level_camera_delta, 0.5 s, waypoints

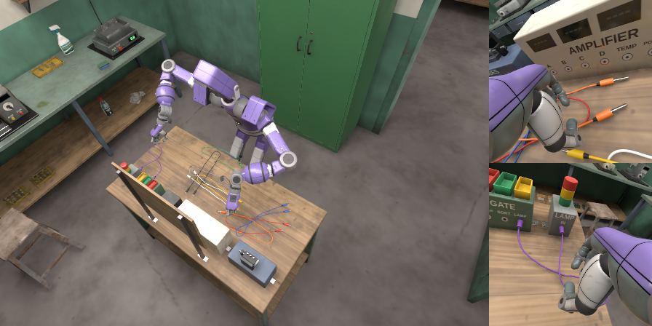R -662 1484 1260, 11 97 -22, -88 0 -47, 13, tips 17 27 106, 17 67 108, 7 44 75, -10 40 66. L -204 1553 791, -12 99 2, 16 0 99, 13, tips 17 -27 106, 17 -67 108, 6 -43 74, -10 -41 66. Base. Camera 2427, -6 81 58, 100 8 0

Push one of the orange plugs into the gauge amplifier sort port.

R500500500500500500501t500500500i500500500m500500500r500500500 L465547506499503500499t500500500i500501500m500500500r500500500 B500500500
